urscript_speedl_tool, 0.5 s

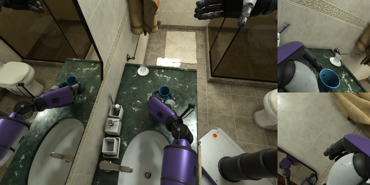R 320 412 617, -74 0 -67, -67 3 74, 168, tips 26 -18 216, 37 182 218, 7 183 219, -22 184 213, -49 181 180. L 101 852 475, 29 54 79, 94 0 -34, 37, tips 26 -39 217, 26 -125 219, 11 -79 109, -18 -75 98, -39 -73 89. Camera 950, -6 87 50, 100 7 0

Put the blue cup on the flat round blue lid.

speedl(in_tool([0.000, 0.000, 0.000, 0.00, 0.00, 0.00]), a=5) # right
rq_move(0) # right
set_thumb([0.000, 0.000, 0.000]) # right
set_index([0.000, 0.000, 0.000]) # right
set_middle([0.000, 0.000, 0.000]) # right
set_ring([0.000, 0.000, 0.000]) # right
set_little([0.000, 0.000, 0.000]) # right
speedl(in_tool([-0.018, 0.000, 0.011, 0.00, 0.00, 0.00]), a=5) # left
rq_move(192) # left
set_thumb([-0.003, 0.038, 0.006]) # left
set_index([-0.003, -0.038, 0.006]) # left
set_middle([0.000, 0.000, 0.000]) # left
set_ring([0.001, 0.002, 0.000]) # left
set_little([-0.002, -0.001, 0.001]) # left
